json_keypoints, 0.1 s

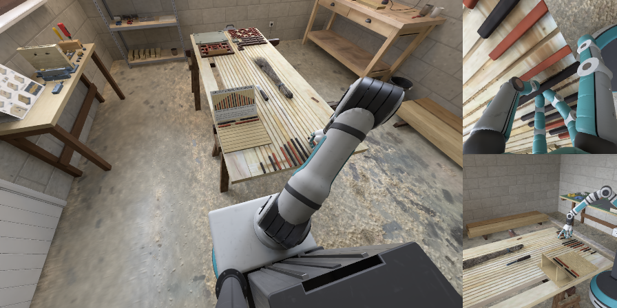R 421 -473 780, 8 -3 -100, 1 100 -3, 11, tips 0 -14 146, 93 -31 144, 9 10 145, -8 10 146, -89 -29 145. Base. Head -15 56. Camera 10 166 1539, 54 -14 -83, -26 -97 0
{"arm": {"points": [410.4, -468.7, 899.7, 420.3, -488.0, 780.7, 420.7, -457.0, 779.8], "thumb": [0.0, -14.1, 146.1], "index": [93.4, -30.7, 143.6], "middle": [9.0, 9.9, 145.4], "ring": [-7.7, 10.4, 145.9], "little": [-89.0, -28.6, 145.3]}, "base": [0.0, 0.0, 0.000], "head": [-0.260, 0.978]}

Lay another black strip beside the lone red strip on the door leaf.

{"arm": {"points": [411.0, -466.5, 900.4, 421.0, -480.4, 781.3, 421.3, -460.4, 780.6], "thumb": [0.0, -5.3, 141.3], "index": [93.9, -30.6, 143.5], "middle": [8.7, 2.3, 141.7], "ring": [-7.4, 3.0, 142.8], "little": [-89.8, -29.0, 144.8]}, "base": [0.2, 0.1, 0.000], "head": [-0.257, 0.978]}
